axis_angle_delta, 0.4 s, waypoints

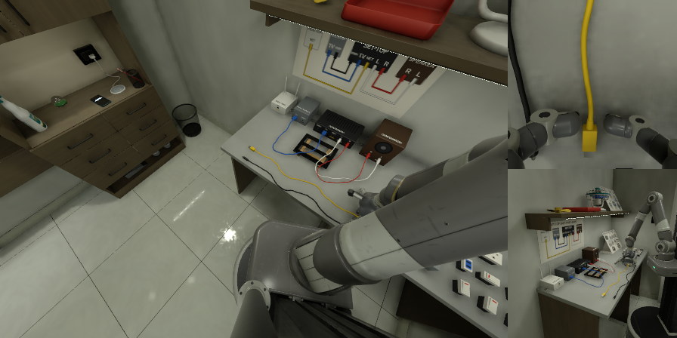R 287 -234 4, 3 -1 -100, 87 -49 3, 22, tips 0 -24 158, 30 124 157, 0 22 160, -30 125 157. Base. Camera 6 168 741, 51 9 -86, 18 -98 0

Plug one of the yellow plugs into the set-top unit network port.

position: 0.0 0.0 -0.1; rotation: -0.69 -0.69 0.20 0.2; gripper: 1.3; thumb: 0.0 0.4 0.0; index: 0.0 0.0 0.0; middle: 0.0 -0.6 0.0; ring: 0.0 0.0 0.0
base: 0.0 0.0 0.0
